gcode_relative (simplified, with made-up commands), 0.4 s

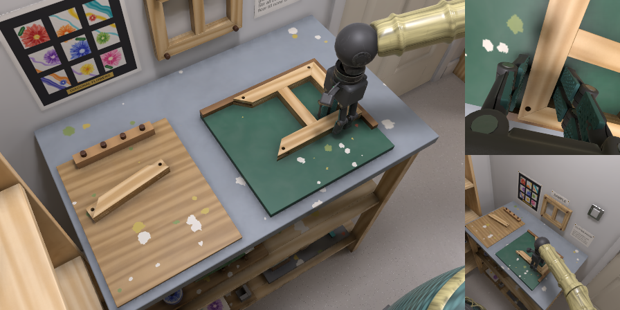R 566 -316 48, -1 0 -100, 98 -18 -1, 47. Base. Camera 232 304 890, 41 -36 -84, -66 -75 0

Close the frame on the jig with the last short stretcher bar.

G91 G1 X12.8 Y32.1 Z50.5 A0.2 B-0.1 C0.7 S46.7
